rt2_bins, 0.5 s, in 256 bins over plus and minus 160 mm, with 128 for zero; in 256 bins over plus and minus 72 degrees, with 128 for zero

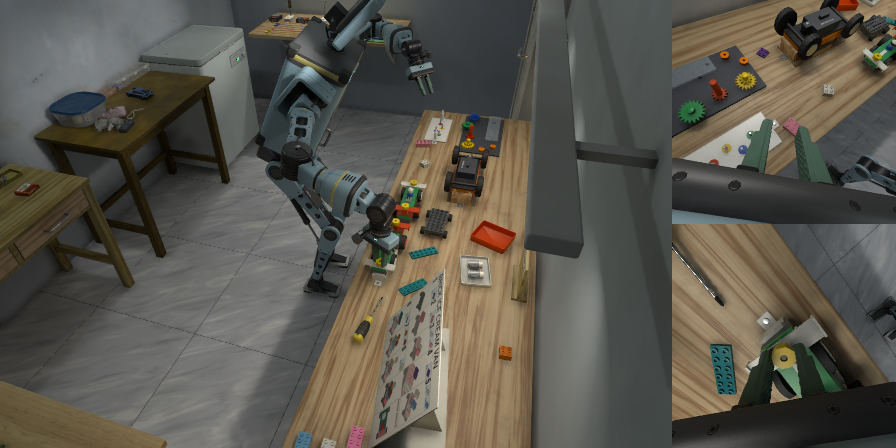R 396 -686 71, 0 0 -100, -83 56 0, 25. L 450 244 219, 44 -54 -72, -79 -62 -1, 27. Base. Camera 554 -1750 1127, -21 74 -64, 97 23 -4

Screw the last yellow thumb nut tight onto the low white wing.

0 126 128 148 128 128 128 174 128 128 128 128 128 128 192 128 128 128
